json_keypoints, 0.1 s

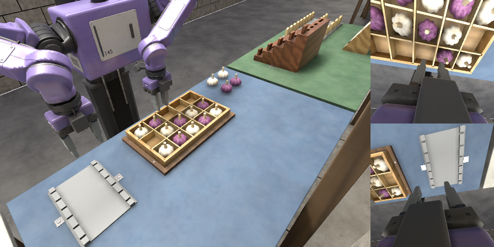R 452 -341 172, 0 0 -100, 1 -100 0, 60. L 378 -30 92, 0 0 -100, 2 -100 0, 32. Base. Camera 933 -426 582, -55 51 -66, 71 70 -5
{"right": {"points": [451.9, -340.7, 292.1, 451.6, -300.6, 172.1, 452.7, -380.8, 172.1]}, "left": {"points": [377.8, -29.0, 212.5, 378.5, -55.7, 92.6, 377.5, -3.4, 92.4]}, "base": [0.0, 0.0, 0.000]}

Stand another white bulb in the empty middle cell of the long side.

{"right": {"points": [451.8, -339.6, 292.7, 451.5, -299.8, 172.6, 452.7, -380.0, 172.8]}, "left": {"points": [372.3, 38.6, 216.4, 372.6, 12.1, 96.4, 371.7, 64.4, 96.3]}}
